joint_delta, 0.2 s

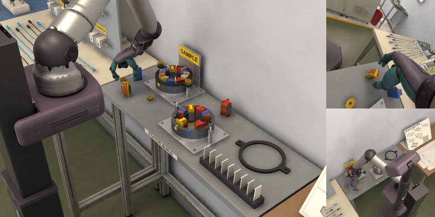R joints -24 65 3 83 -139 -54 39, 421 292 940, 0 0 -100, -72 69 0, 56, tips 15 9 124, 24 81 126, 6 80 125, -10 41 66, -21 39 59. Torso joints 881. Base. Camera -268 -969 1806, 46 67 -58, 81 -58 -2

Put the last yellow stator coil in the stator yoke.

R500504500498501503498496t500503500i500498500m500498500r500500500l500500500 B500500500
